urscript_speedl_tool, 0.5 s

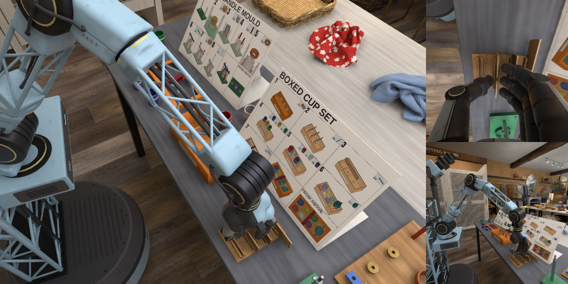R 86 802 330, 9 99 5, 86 -10 51, 11, tips 0 -18 175, 30 16 178, 0 16 178, -30 16 178. Base. Camera 863, 0 80 61, 100 0 0

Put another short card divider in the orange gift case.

speedl(in_tool([0.000, 0.000, 0.013, 0.00, 0.00, 0.00]), a=5)
rq_move(239)
set_thumb([0.000, 0.002, 0.001])
set_index([0.000, -0.004, 0.000])
set_middle([0.000, -0.004, 0.000])
set_ring([0.000, -0.004, 0.000])
set_base([0.000, 0.000, 0.000])
